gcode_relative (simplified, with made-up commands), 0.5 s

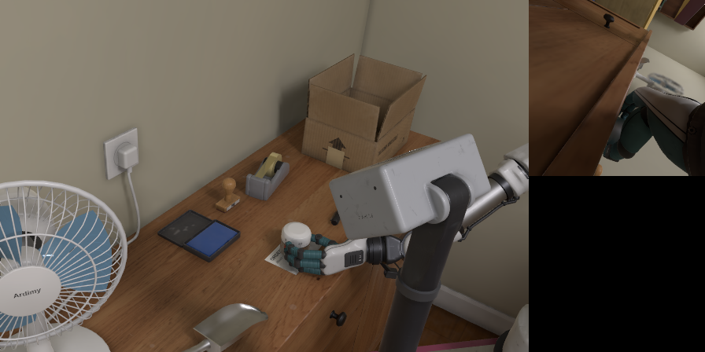R 680 191 22, 76 63 -16, -64 77 -4, 60, tips 15 9 124, 21 84 125, 4 84 125, -13 83 122. Camera -189 502 781, 82 -20 -54, -19 -98 8

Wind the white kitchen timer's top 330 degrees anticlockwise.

G91 G1 X-0.2 Y-0.3 Z0.3 A-0.1 B0.2 C0.0 S78.5
M100 (thumb) -0.1 -6.0 0.1
M100 (index) 0.0 6.9 0.0
M100 (middle) 0.0 6.8 0.0
M100 (ring) 0.1 7.6 0.0
